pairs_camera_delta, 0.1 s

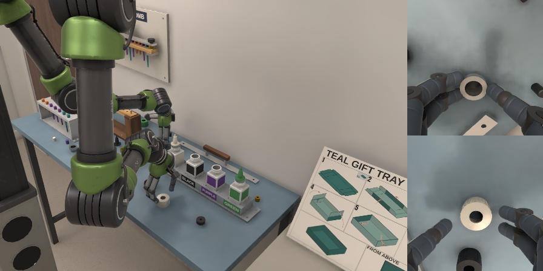R -137 192 1162, -3 86 51, -70 35 -63, 56, tips 0 -37 146, 12 37 147, -12 36 147. L -164 23 1494, -2 86 50, 12 -50 86, 26, tips 0 21 145, 12 -23 146, -12 -21 147. Base. Camera 804, 3 -86 -50

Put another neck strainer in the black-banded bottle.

R: position x=+0 y=+0 z=+0 grip=+1 thumb thumb_x=+0 thumb_y=+0 thumb_z=+0 index index_x=+0 index_y=+0 index_z=+0 middle middle_x=+0 middle_y=+0 middle_z=+0 | L: position x=+5 y=-15 z=-13 rotation rx=-0.1 ry=+1.1 rz=+0.7 grip=-15 thumb thumb_x=+0 thumb_y=-1 thumb_z=+0 index index_x=+0 index_y=+3 index_z=+0 middle middle_x=+0 middle_y=+2 middle_z=+0 | base forward=+0 left=+0 turn_left=+0.0
